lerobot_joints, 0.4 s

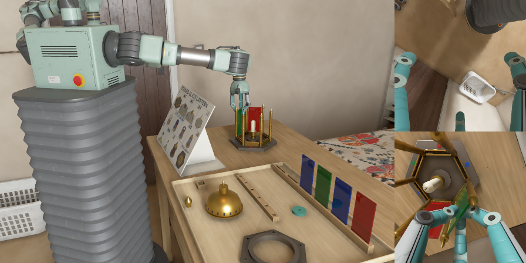R joints 66 66 -72 82 -135 105 96, 474 -508 923, -4 -6 -100, 40 91 -7, 1, tips 0 -11 147, 6 4 146, -6 4 146. L joints 117 43 -91 114 -106 121 -136, 410 188 1204, 0 0 -100, -98 -22 0, 142, tips 0 82 147, 71 -41 147, -71 -41 147. Torso joints 436. Base. Camera -936 -790 1371, 88 31 -35, 32 -95 -4
{"right_j1.pos": 65.6, "right_j2.pos": 65.6, "right_j3.pos": -72.3, "right_j4.pos": 82.0, "right_j5.pos": -134.9, "right_j6.pos": 104.9, "right_j7.pos": 96.4, "right_grip.pos": 1, "right_thumb_x.pos": 0.0, "right_thumb_y.pos": -10.7, "right_thumb_z.pos": 146.7, "right_index_x.pos": 5.9, "right_index_y.pos": 4.4, "right_index_z.pos": 145.7, "right_middle_x.pos": -6.2, "right_middle_y.pos": 4.4, "right_middle_z.pos": 145.9, "left_j1.pos": 117.3, "left_j2.pos": 42.8, "left_j3.pos": -91.2, "left_j4.pos": 113.9, "left_j5.pos": -105.8, "left_j6.pos": 120.6, "left_j7.pos": -136.1, "left_grip.pos": 100, "left_thumb_x.pos": 0.0, "left_thumb_y.pos": 82.0, "left_thumb_z.pos": 146.6, "left_index_x.pos": 71.1, "left_index_y.pos": -41.0, "left_index_z.pos": 146.5, "left_middle_x.pos": -71.1, "left_middle_y.pos": -41.0, "left_middle_z.pos": 146.5, "t1.pos": 435.8, "forward.pos": 0.0, "left.pos": 0.0, "turn_left.pos": 0.0}

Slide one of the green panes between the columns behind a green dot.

{"right_j1.pos": 65.4, "right_j2.pos": 65.5, "right_j3.pos": -72.3, "right_j4.pos": 81.9, "right_j5.pos": -134.9, "right_j6.pos": 104.7, "right_j7.pos": 96.7, "right_grip.pos": 2, "right_thumb_x.pos": 0.0, "right_thumb_y.pos": -12.5, "right_thumb_z.pos": 146.8, "right_index_x.pos": 7.5, "right_index_y.pos": 4.9, "right_index_z.pos": 145.5, "right_middle_x.pos": -7.9, "right_middle_y.pos": 4.9, "right_middle_z.pos": 145.9, "left_j1.pos": 117.3, "left_j2.pos": 42.8, "left_j3.pos": -91.2, "left_j4.pos": 113.8, "left_j5.pos": -105.8, "left_j6.pos": 120.6, "left_j7.pos": -136.1, "left_grip.pos": 100, "left_thumb_x.pos": 0.0, "left_thumb_y.pos": 82.0, "left_thumb_z.pos": 146.6, "left_index_x.pos": 71.1, "left_index_y.pos": -41.0, "left_index_z.pos": 146.5, "left_middle_x.pos": -71.1, "left_middle_y.pos": -41.0, "left_middle_z.pos": 146.5, "t1.pos": 435.8, "forward.pos": 0.0, "left.pos": 0.0, "turn_left.pos": 0.0}
